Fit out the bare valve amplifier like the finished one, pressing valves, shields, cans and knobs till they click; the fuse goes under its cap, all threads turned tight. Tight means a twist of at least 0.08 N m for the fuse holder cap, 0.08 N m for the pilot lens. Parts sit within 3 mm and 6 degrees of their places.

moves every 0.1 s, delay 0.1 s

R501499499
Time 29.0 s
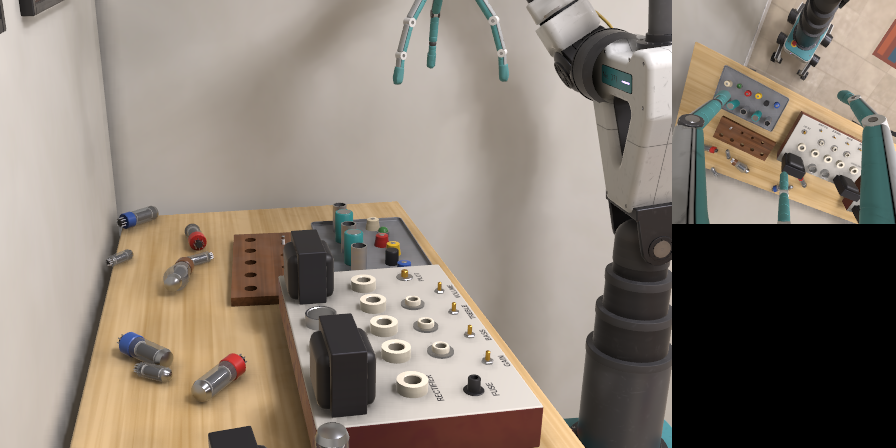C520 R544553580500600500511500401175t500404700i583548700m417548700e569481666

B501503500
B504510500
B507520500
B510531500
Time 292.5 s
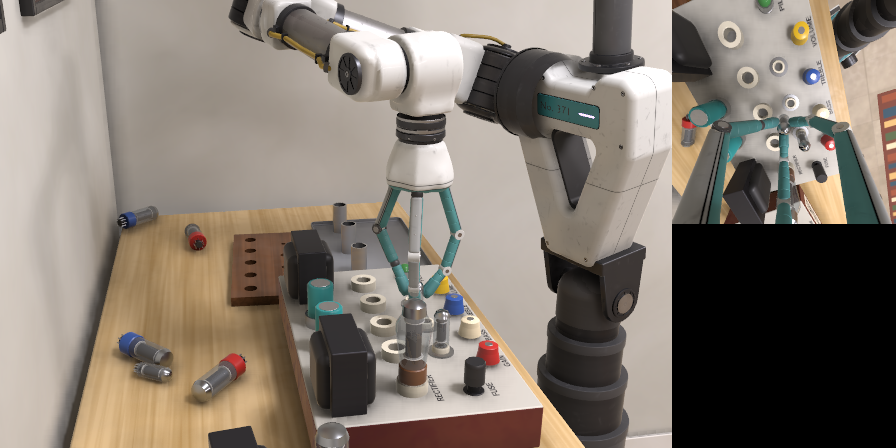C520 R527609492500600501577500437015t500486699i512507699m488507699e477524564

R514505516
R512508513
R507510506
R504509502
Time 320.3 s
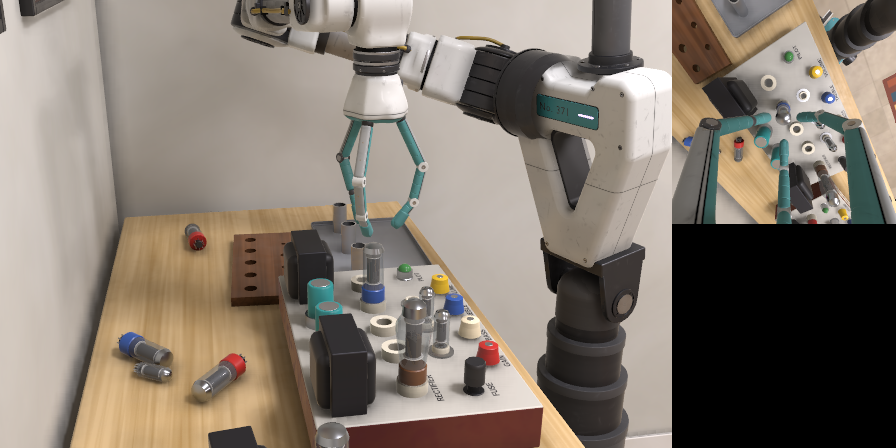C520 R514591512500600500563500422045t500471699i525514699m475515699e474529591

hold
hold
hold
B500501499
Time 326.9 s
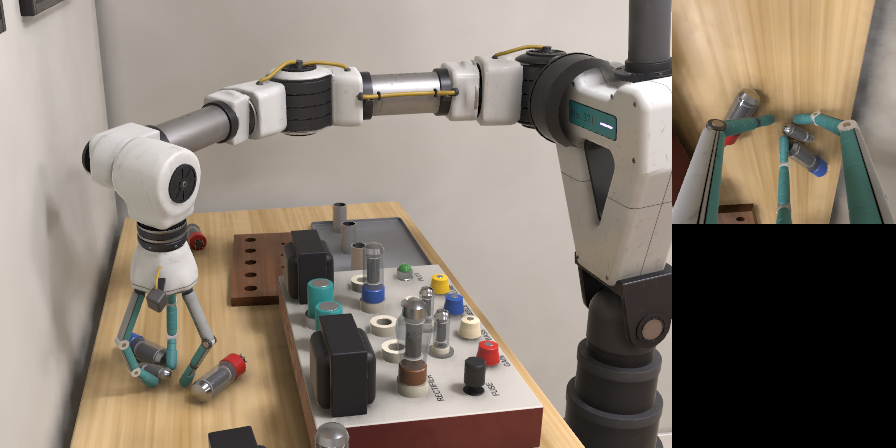C520 R445638490494599514409489541032t500477700i520511699m481511699e488559560

hold
hold
Ri498499501m502499501
hold
Ri498499501m502499501
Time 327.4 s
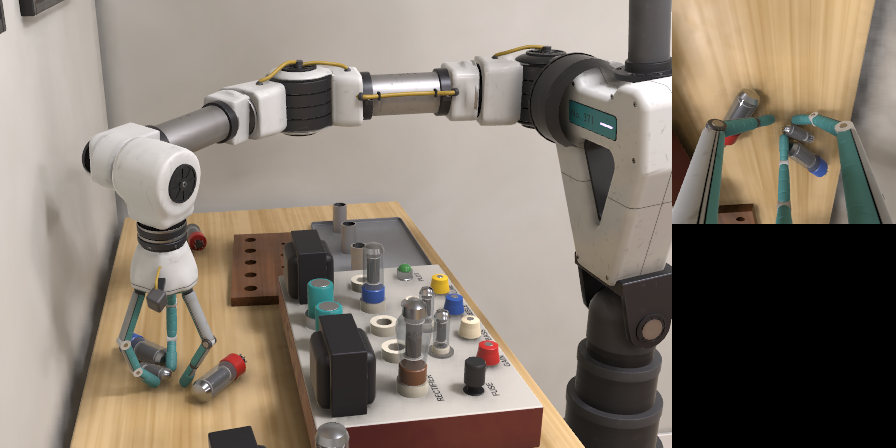C520 R445638490494599514409489541029t500477700i517510701m483510701e488559560

Ri497499500m503498500
Ri497498500m503498500
Ri496498499m504498499
Ri496498499m504498499
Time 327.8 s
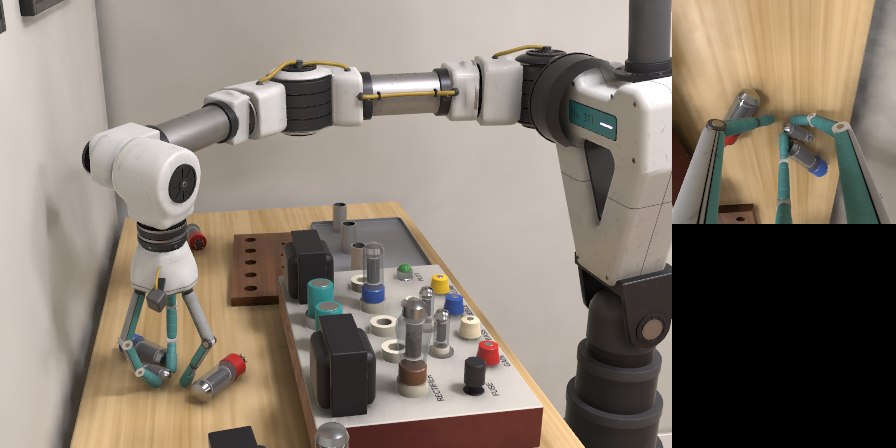C520 R445638490494599514409489541026t500477700i516509701m485508701e488559560

hold
hold
R501487500499500499500i496500499
R503475501498502499500m504500499
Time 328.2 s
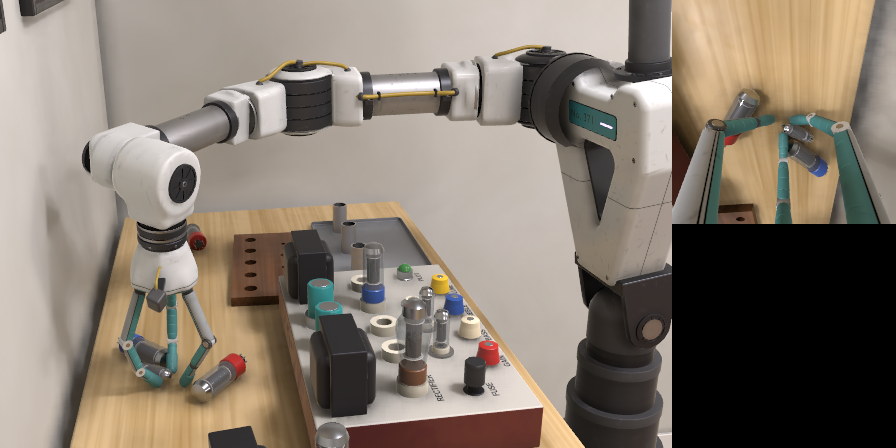C520 R445638490494599514409489541025t500477700i515508701m485507701e488559560

R510462508496513500500
R518458516493525499500
R524466526486534491500
R526480532477536482500
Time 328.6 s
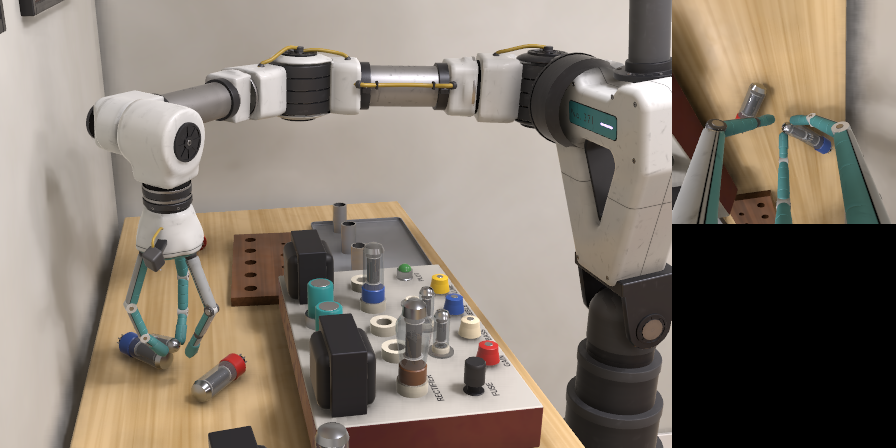C520 R449626493497600508418493557025t500477700i515508701m485508701e488555566

R524493535469533474500
R520500535462528472500e522550593
R518504533458524473500
R517507531456522475500
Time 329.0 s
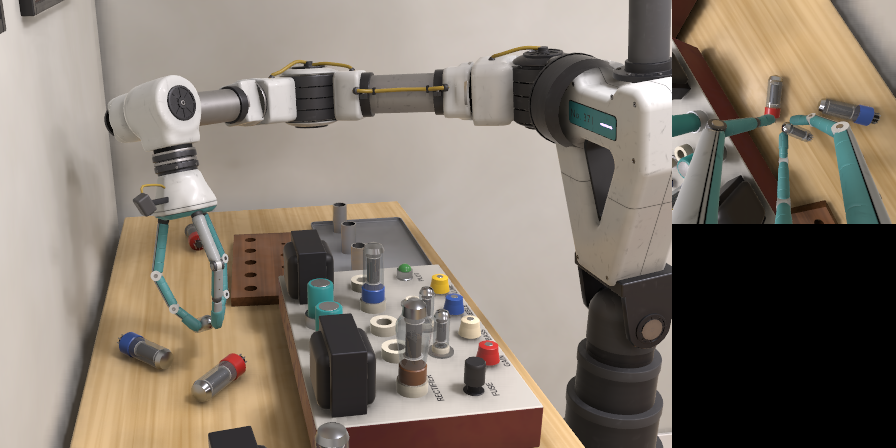C520 R458623502521592467449539577025t500477700i515508701m485508701e491565595

R517510529455519477500
R516513526455517480500e559561564
R513515522460514485500e554551547
R510515516468511489500
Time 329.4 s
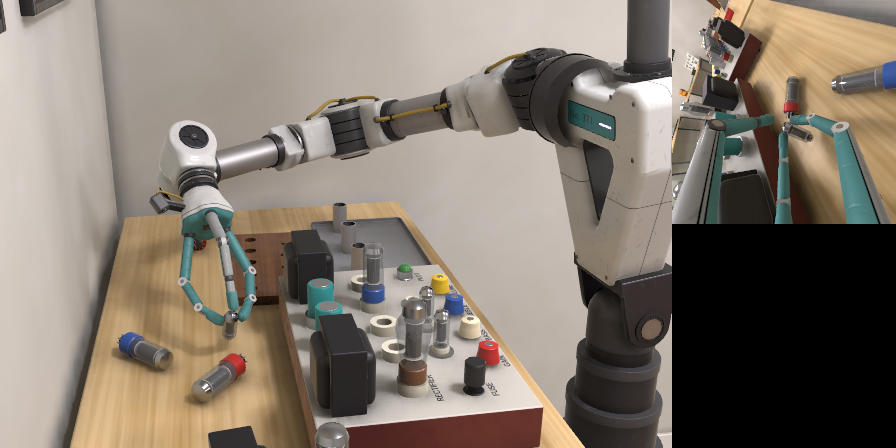C520 R464624509529555421481584551025t500477700i515508701m485508701e508586623

R506511509480507494500
R504506503490504497500
hold
hold
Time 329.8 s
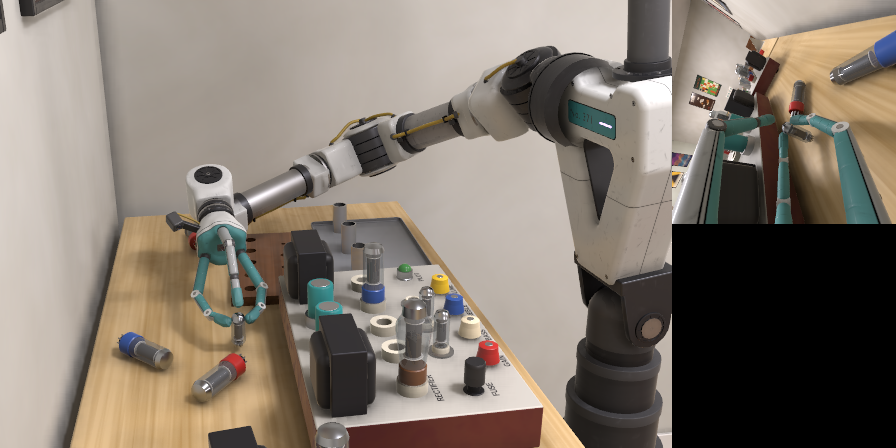C520 R466626512525533409492594532025t500477700i515508701m485508701e520596631

hold
R501502499
R501504499
R501505499
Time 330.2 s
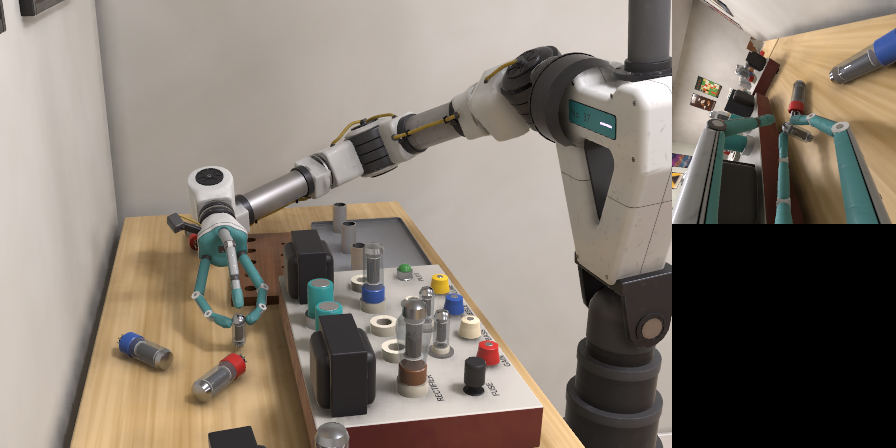C520 R466627511525532409492595531025t500477700i515508701m485508701e520597631

R501504500
R500503503
R500501506
R499501506
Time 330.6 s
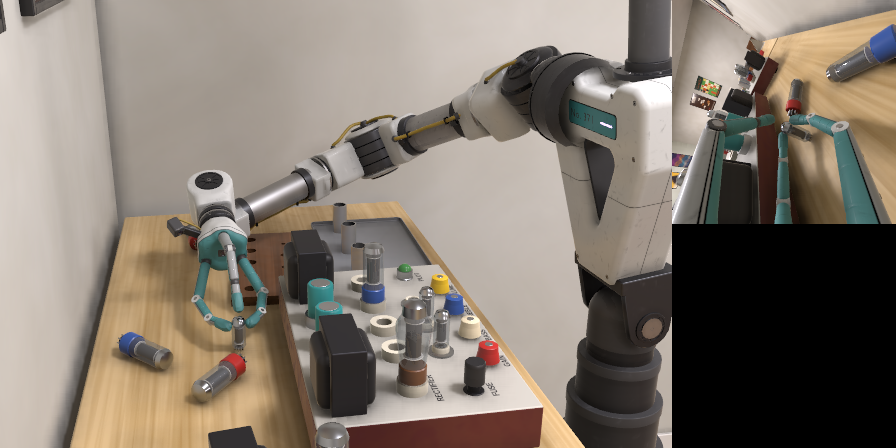C520 R466628512525532409492595531025t500477700i515507701m485507701e520598631

R500500505
R500500503
hold
hold
